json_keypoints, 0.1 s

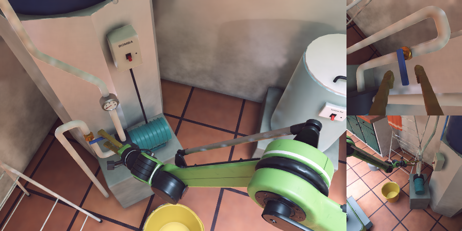R 326 1041 707, 36 85 -39, 28 29 91, 46. Camera -55 606 1676, 49 19 -85, 32 -95 -3
{"arm": {"points": [282.7, 939.7, 753.6, 317.1, 1031.7, 677.3, 335.7, 1051.1, 737.5]}}

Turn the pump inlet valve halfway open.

{"arm": {"points": [286.4, 950.8, 748.9, 326.4, 1048.7, 690.8, 333.7, 1056.4, 714.5]}}
